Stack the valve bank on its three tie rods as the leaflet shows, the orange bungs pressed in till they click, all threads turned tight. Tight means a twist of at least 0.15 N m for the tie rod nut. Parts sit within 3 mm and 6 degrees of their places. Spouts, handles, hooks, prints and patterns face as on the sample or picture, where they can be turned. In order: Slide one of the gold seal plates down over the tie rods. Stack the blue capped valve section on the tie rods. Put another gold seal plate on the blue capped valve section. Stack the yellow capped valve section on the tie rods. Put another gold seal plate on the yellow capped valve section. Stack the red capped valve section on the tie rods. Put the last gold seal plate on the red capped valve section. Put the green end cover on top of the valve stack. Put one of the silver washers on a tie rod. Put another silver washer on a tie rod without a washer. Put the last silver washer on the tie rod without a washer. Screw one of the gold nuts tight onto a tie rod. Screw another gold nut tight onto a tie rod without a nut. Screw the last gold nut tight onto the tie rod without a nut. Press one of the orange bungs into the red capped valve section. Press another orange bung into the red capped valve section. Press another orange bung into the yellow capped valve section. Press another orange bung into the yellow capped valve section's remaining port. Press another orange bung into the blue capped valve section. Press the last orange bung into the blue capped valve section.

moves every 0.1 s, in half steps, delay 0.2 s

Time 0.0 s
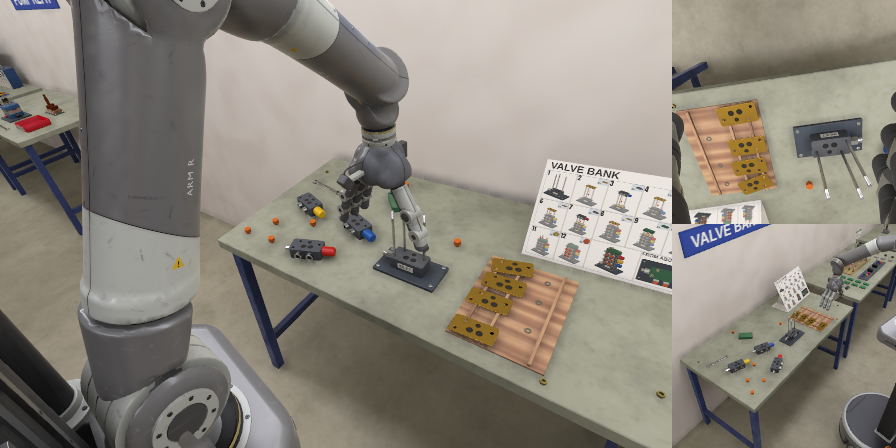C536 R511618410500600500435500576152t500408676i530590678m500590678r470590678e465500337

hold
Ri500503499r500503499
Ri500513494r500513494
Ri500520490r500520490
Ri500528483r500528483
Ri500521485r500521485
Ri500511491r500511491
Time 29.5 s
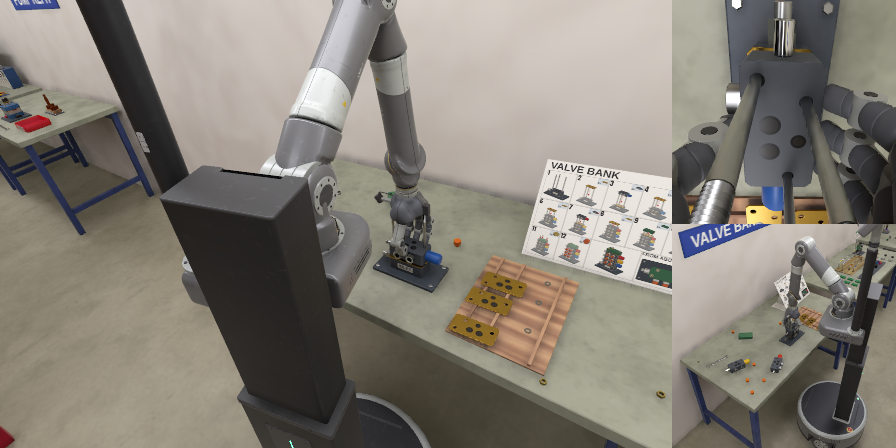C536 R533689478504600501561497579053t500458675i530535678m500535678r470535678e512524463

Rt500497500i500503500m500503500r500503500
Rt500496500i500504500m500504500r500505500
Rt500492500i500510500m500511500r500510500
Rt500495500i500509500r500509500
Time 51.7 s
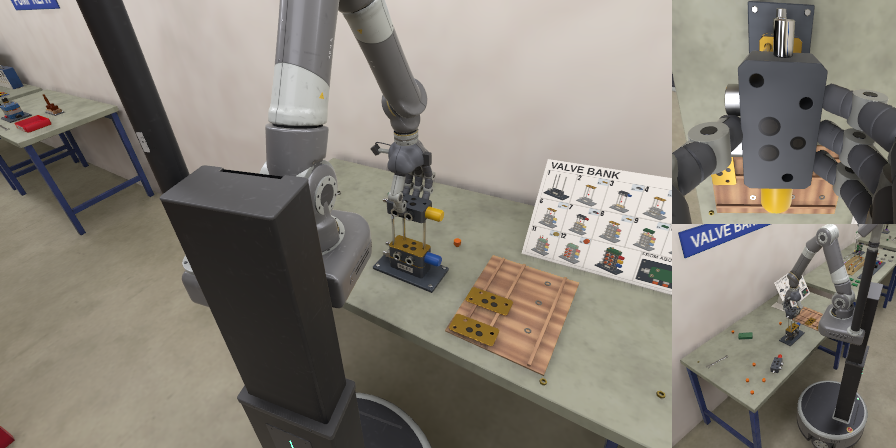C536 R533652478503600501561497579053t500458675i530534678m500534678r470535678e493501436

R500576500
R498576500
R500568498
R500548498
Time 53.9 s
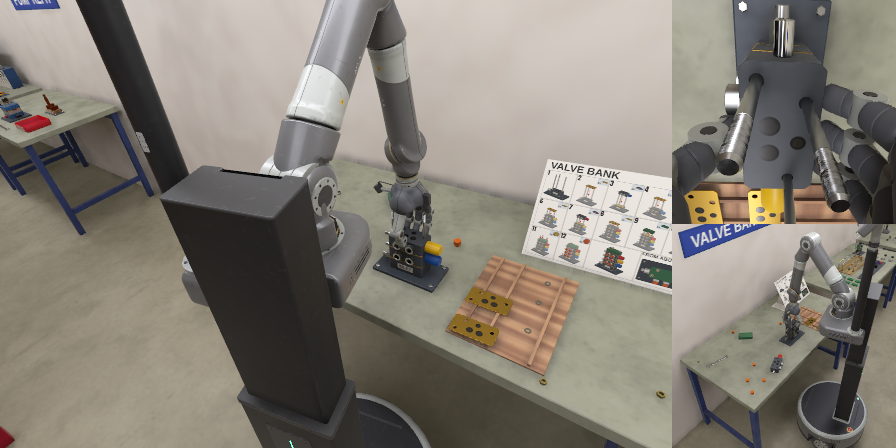C536 R533681478503600502561497579054t500457676i530535678m500535678r470535678e510517456

Rt500497500i500504500m500504500r500504500
Rt500492500i500510500m500511500r500511500
Rt500494500
Rt500498500i500507500r500507500
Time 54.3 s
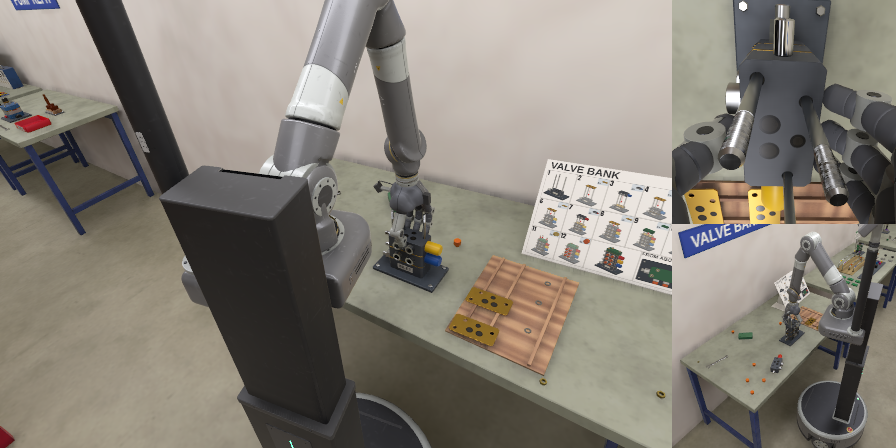C536 R533680478503600502561497579060t500454676i530538678m500538678r470538678e509517456

hold
hold
hold
R498478500t500503500i500499500m500499500r500499500
R500454500t500512499i500494500m500494499r500494499
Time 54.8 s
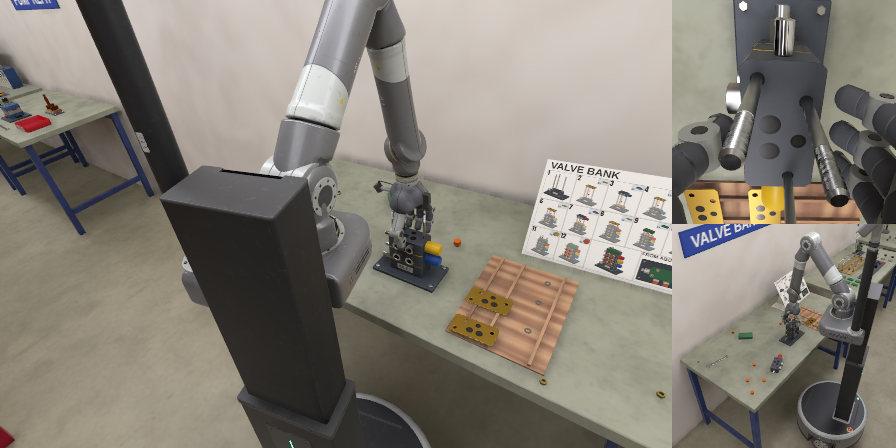C536 R533680478503600501561497579074t500450676i530547678m500547678r470547678e509517456

R510422500t500503500i500498500m500498500r500498500
R524400498t500513498i500492499m500492499r500492499
R548394497t500498500i500501500m500499500r500500501
R572400495i500501500r500501500
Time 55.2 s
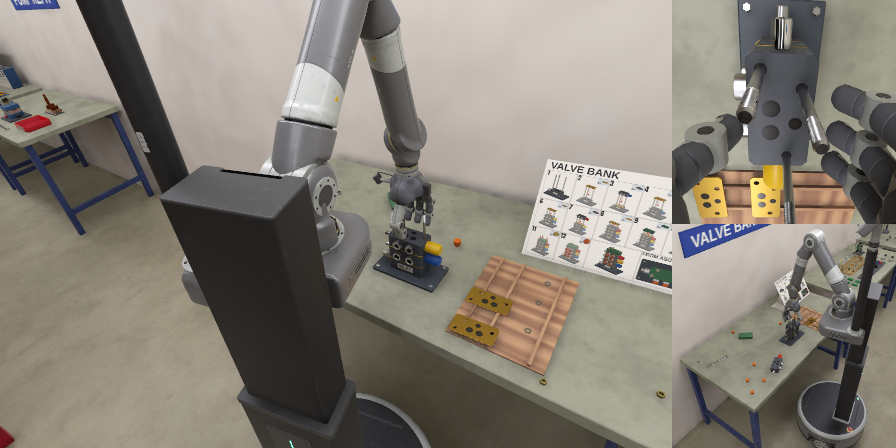C536 R533670478503600502561497579064t500456676i530544678m500544678r470544678e504511449

R592414488498498502500m500503500
R606434476m500502500
R609468456
R603504438
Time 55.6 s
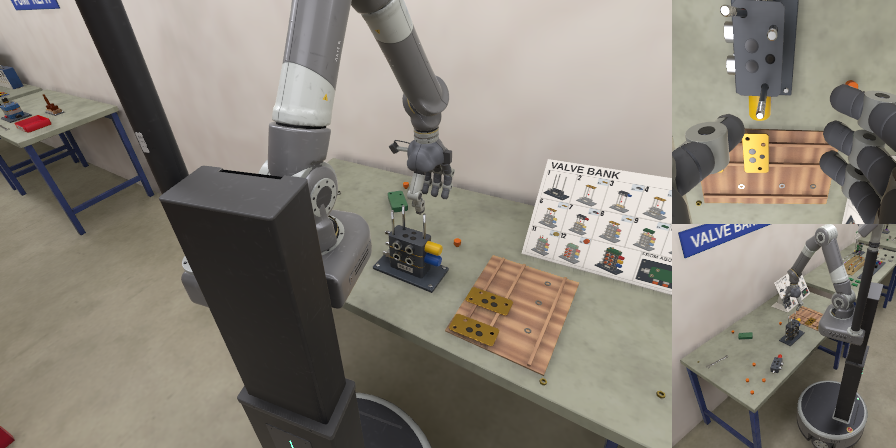C536 R547649477503600502560497580064t500456675i530543678m500543678r470544678e499502435

R583542425500498500500
R563570419
R541588419
R527598424
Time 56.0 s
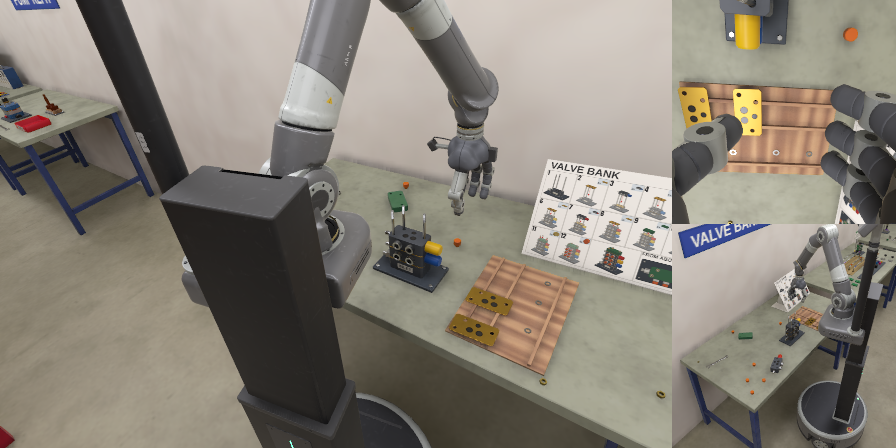C536 R569649464502600501560498580065t500455675i530544678m500544678r470544678e510506433

R519606432500498500500
R513612440
R509616450
R505614464
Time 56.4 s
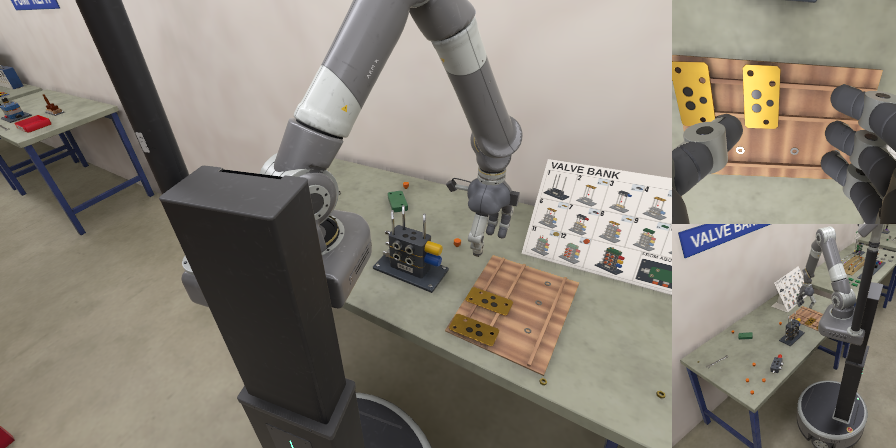C536 R576670447501600501559498581066t500455675i530544678m500544678r470544678e528516432

R502594478
R500566492
R500534498
hold
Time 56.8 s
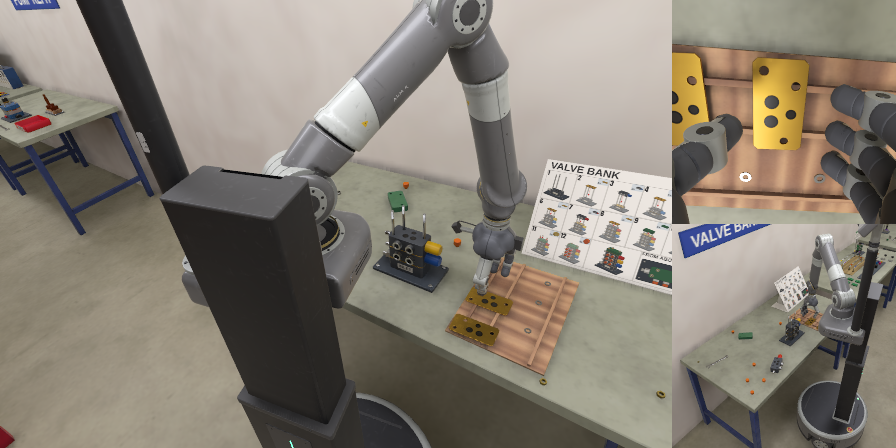C536 R578694439501600501558499581066t500455675i530544678m500544678r470544678e545532430

hold
hold
R500522500498500500500t500504500i500496500m500496500r500496500
R500544500t500505500i500495500m500495500r500495500
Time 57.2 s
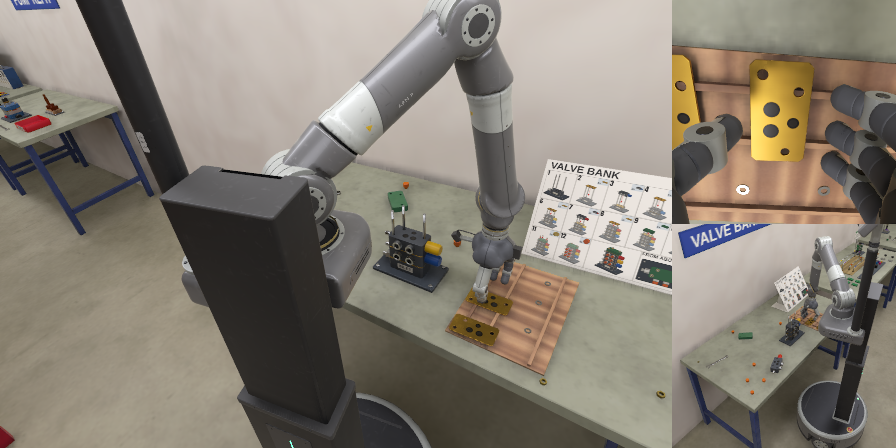C536 R578699438501600501559498581066t500455675i530544678m500544678r470544678e548535430

R500542502r500495500
R500526500t500505500i500495500m500495500r500495500
R500512500t500505500i500495500m500495500r500495500
Ri500495500m500495500r500495500
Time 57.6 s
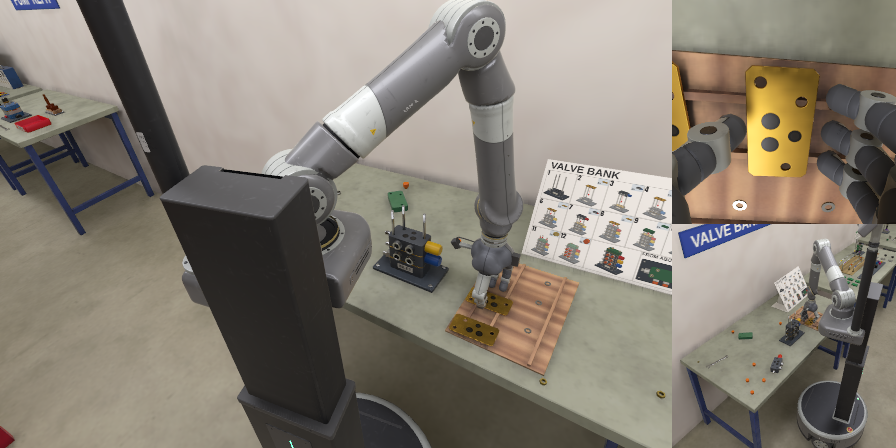C536 R578706439501600500559499581058t500458676i530540678m500540678r470540678e551541432

Rt500505500i500495500m500495500r500495500
Ri500495500m500495500r500495500
Rt500505500i500495500m500495500r500495500
Rt500505500i500495500m500495500r500495500
